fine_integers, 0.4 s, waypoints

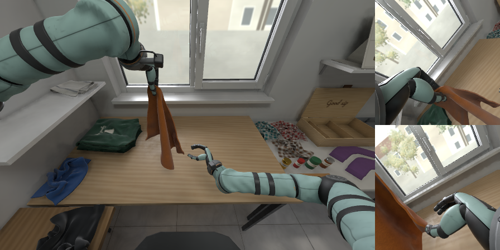R 447 -19 1055, 35 91 -22, 94 -35 0, 35, tips 13 16 104, 17 63 105, 3 64 105. L 467 105 1351, 9 -1 -100, -99 12 -9, 0, tips 12 -29 106, 15 -40 105, 6 -39 106. Base. Head 0 40. Camera 85 0 1532, 75 0 -66, 0 -100 0
44688,-1890,105527,-16583,-11441,-13290,3532,1264,1553,10389,1728,6308,10517,325,6382,10504,46731,10544,135145,-20401,23109,-1056,0,1208,-2891,10608,1478,-4046,10467,616,-3866,10594,0,0,0,16,7001

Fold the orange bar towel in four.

46765,3185,104349,-16614,-11409,-13336,3582,1278,1546,10389,1734,6398,10486,322,6356,10506,46693,10502,135172,-20375,23082,-1119,0,1434,-5483,9599,1669,-2858,9921,381,-3128,10120,14,-5,-4,13,7001
